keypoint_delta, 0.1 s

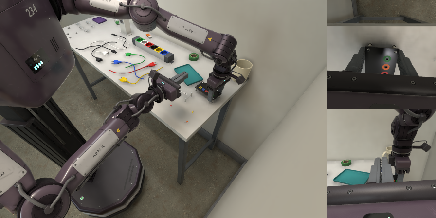R 61 424 521, 75 0 66, 66 -8 -75, 2. L 216 586 565, 0 100 0, -77 0 -64, 59. Camera 1416, -4 77 64, 100 5 0

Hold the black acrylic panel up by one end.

R500500500497500503503500497 L493475503508500503493500492
